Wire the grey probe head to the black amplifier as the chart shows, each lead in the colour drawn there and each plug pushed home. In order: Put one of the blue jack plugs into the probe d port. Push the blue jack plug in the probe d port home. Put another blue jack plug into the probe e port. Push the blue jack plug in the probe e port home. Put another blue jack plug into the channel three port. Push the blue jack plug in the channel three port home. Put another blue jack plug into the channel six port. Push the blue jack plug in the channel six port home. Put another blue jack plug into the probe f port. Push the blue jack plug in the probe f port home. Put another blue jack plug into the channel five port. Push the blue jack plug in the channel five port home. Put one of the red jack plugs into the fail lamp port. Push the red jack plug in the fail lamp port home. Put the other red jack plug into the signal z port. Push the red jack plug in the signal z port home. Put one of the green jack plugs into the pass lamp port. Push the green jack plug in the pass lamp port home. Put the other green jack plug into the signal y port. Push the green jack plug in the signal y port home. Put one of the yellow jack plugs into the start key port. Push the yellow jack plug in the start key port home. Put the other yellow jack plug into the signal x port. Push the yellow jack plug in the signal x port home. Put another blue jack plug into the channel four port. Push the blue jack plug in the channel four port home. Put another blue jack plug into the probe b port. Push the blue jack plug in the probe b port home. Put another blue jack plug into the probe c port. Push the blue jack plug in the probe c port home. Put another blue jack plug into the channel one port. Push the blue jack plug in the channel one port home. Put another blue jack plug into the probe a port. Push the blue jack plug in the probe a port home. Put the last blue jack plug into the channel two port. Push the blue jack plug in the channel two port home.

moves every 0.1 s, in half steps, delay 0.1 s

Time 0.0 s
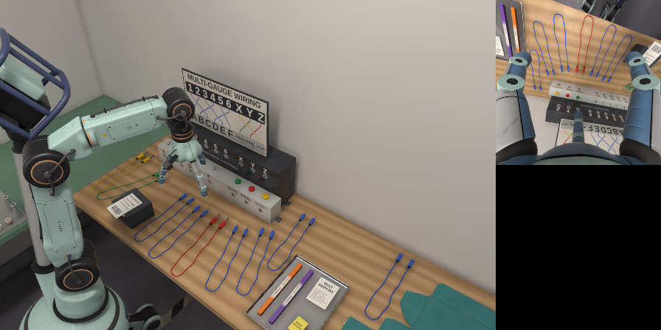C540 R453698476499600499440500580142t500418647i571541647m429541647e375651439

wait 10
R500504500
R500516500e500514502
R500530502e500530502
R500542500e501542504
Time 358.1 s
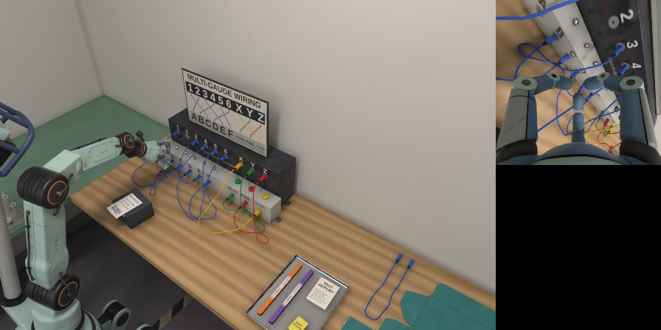C540 R411755570544570556590464474020t500482633i516509633m484509632e354688456

B501493500
B501491500
B501489500
B500487500
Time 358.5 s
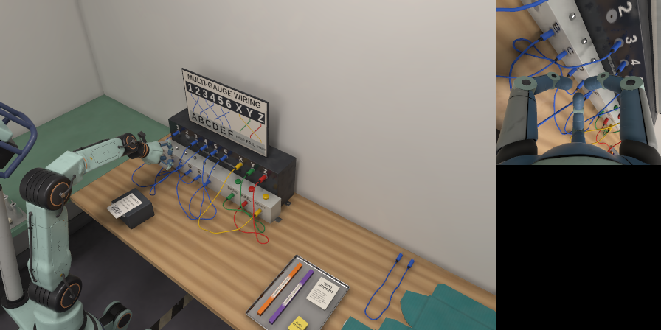C540 R415755567544570556590464474020t500482633i516509633m484509632e357688453

B500485500
B501483500
B502481500
B501479500
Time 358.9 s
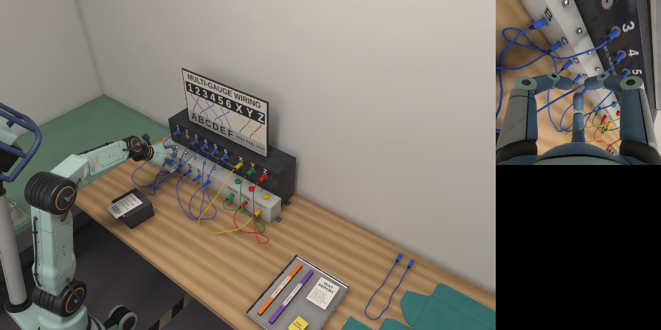C540 R421755563544570556590464474020t500482633i516509633m484509632e363688449

B501478500
B501476500
B502475500
B502472500
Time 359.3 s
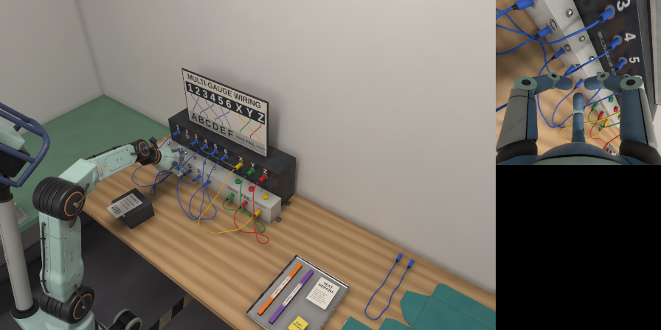C540 R429755557544570556590464474020t500482633i516509633m484509632e371688443

B502471500
B501470500
B501469500
B502467500
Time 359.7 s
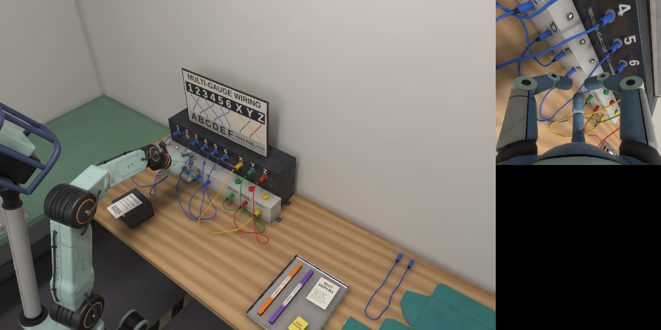C540 R440755549544570556590464474020t500482633i516509633m484509632e382688435

B502466500
B502465500
B502464500
B502464500
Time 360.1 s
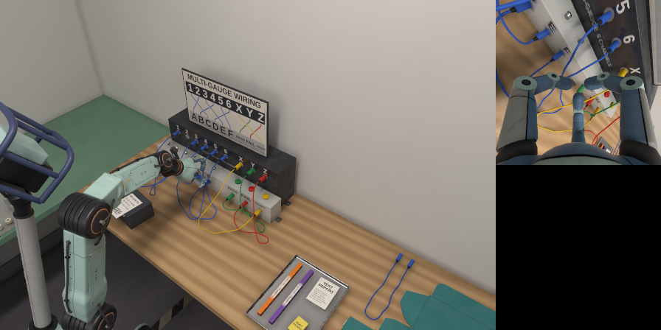C540 R452755541544570556590464474020t500482633i516509633m484509632e394688427

B502462500
B502462500
B502461500
B503460500
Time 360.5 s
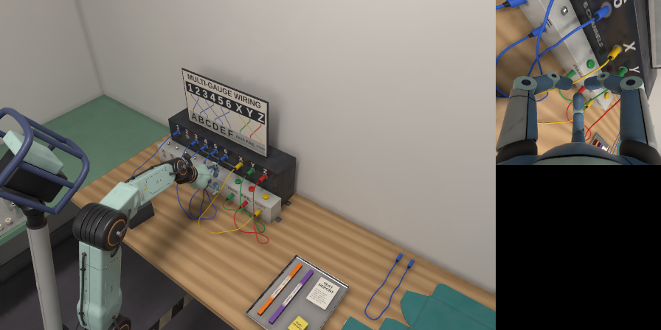C540 R466755531544570556590464474020t500482633i516509633m484509632e408688417

B503459500
B502459500
B502459500
B502459500
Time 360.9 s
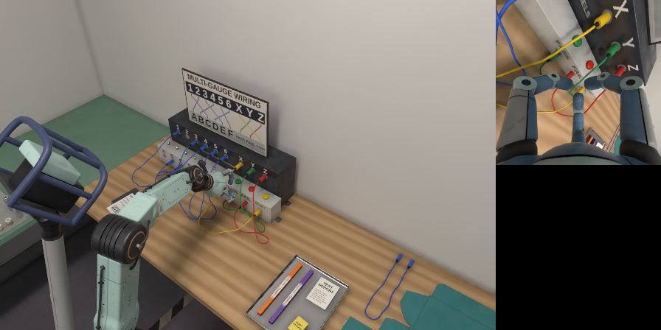C540 R480755521544570556590464474020t500482633i516509633m484509632e422688407

B502459500
B502459500
B503460500
B503460500
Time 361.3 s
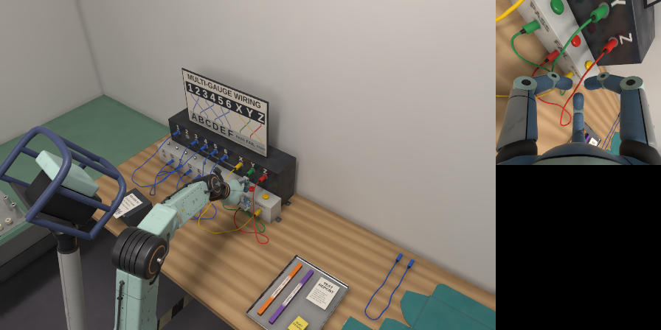C540 R495755510544570556590464474020t500482633i516509633m484509632e437688396

B502461500
B502461500
B502461500
B502462500
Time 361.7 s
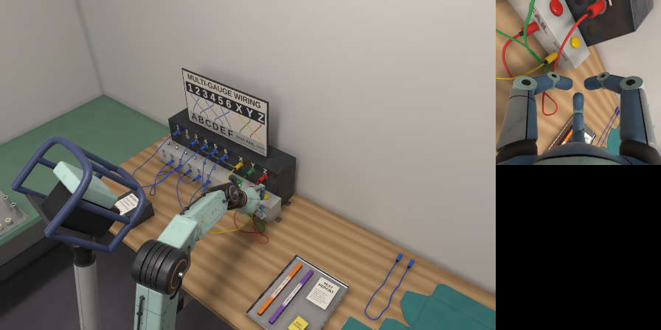C540 R509755501544570556590464474020t500482633i516509633m484509632e451688387

B502463500
B502464500
B502465500
B502466500
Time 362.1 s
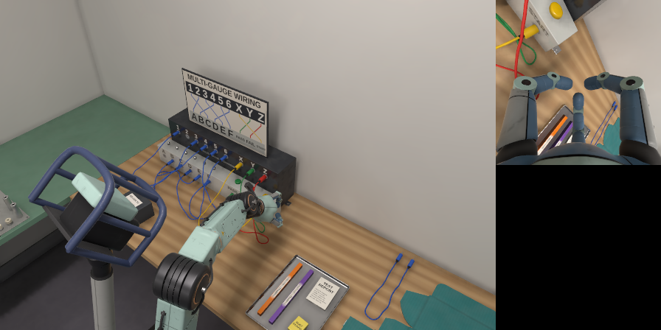C540 R522755491544570556590464474020t500482633i516509633m484509632e464688377

B502467500
B502468500
B502470500
B501472500
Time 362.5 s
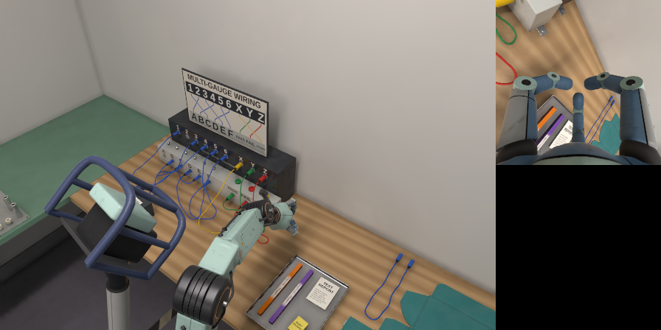C540 R533755483544570556590464474020t500482633i516509633m484509632e475688369

B501473500
B501475500
B502476500
B502478500
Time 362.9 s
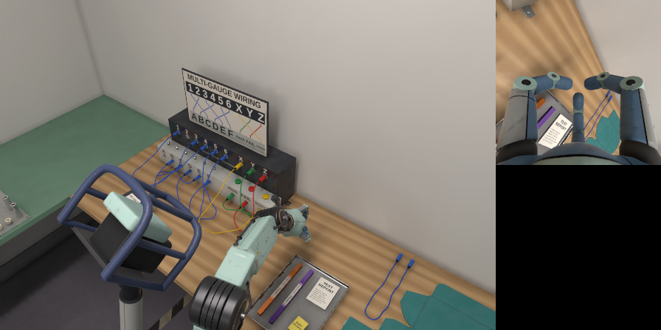C540 R542755477544570556590464474020t500482633i516509633m484509632e485688363

B501480500
B501481500
B501483500
B501485500
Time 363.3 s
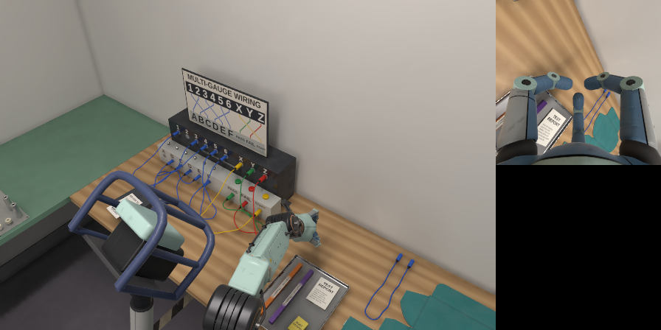C540 R549755472544570556590464474020t500482633i516509633m484509632e491688358

B501487500
B500489500
B500491500
B500493500
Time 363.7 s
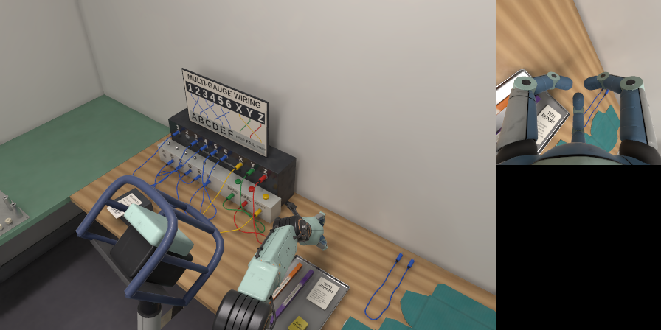C540 R553755469544570556590464474020t500482633i516509633m484509632e495688355

B501495500
hold
hold
hold
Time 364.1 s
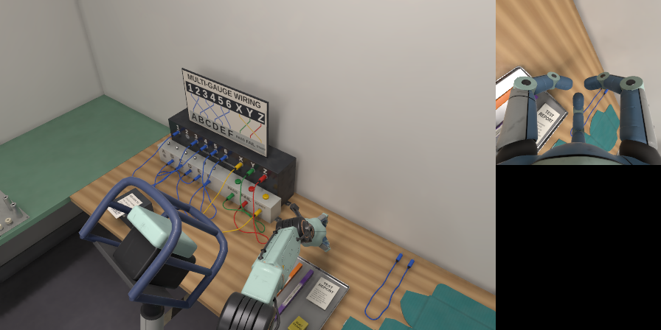C540 R554755468544570556590464474020t500482633i516509633m484509632e497688354

hold
hold
R524504497498500502500
R550510496496500503500
R576514494493500506500
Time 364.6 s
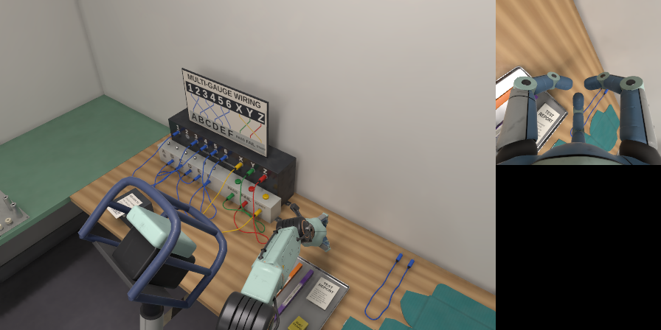C540 R558756468544571555590465474020t500482633i516509633m484509632e498689356

R589516494491500506500
R596518492491500506500
R596518490493500506500
R596518490493500506500
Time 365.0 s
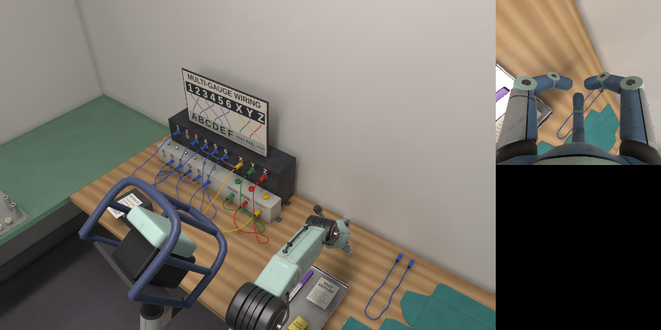C540 R577760466540577551592468476020t500482633i516509633m484509632e505693365

R596518492491500506500
R596518492491500506500
R594518493491500504500
R596518490491502506500
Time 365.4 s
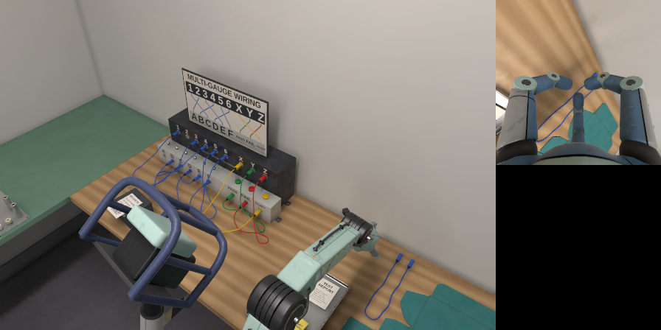C540 R598764464535582546593471479020t500482633i516509633m484509632e518702374

R594522493493502506500
R585536499493500504500
R569550506495500503500
R543552511496500503500
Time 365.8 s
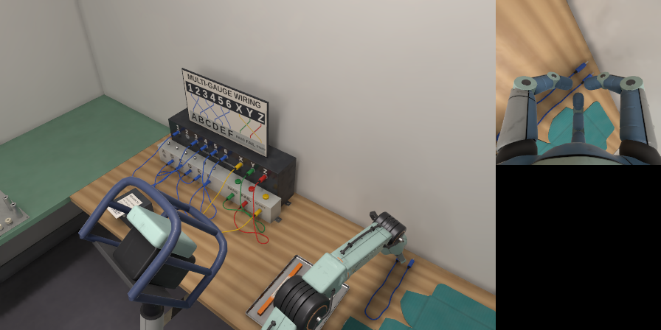C540 R617771463532586540595474480020t500482633i516509633m484509632e533717381

R521546512
R506526509
hold
hold
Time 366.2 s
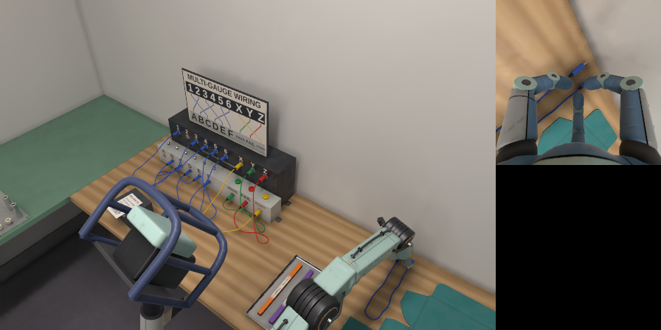C540 R621779465531587539595475481020t500482633i516509633m484509632e536721384

hold
R510518510500502500500
R521538520
R523548524
